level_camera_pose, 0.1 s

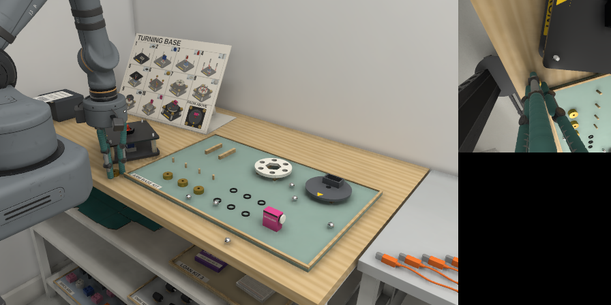R -298 504 937, 1 100 0, 25 -1 97, 23. Camera 1319, 0 43 90, 100 -1 0
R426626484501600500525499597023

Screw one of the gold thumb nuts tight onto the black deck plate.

R426624484501600500523499597000
